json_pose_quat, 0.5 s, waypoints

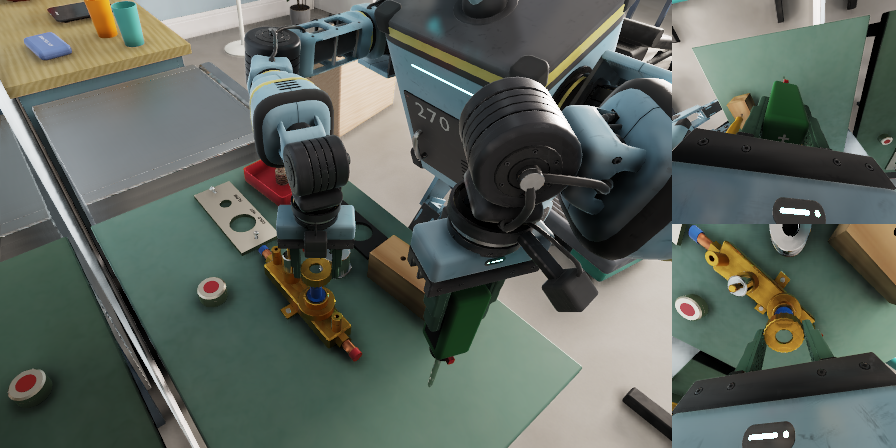R 501 79 971, 0 -1 -100, -80 60 -1, 50. L 499 327 1138, -1 0 -100, 93 -37 -1, 42. Base. Camera 767 456 1517, -45 -56 -69, -79 61 2
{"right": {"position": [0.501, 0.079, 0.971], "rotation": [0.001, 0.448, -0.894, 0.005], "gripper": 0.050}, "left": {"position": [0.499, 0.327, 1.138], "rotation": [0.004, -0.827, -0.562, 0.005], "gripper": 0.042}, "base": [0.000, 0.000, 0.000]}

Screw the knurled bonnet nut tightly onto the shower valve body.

{"right": {"position": [0.501, 0.079, 0.926], "gripper": 0.040}, "left": {"gripper": 0.030}}
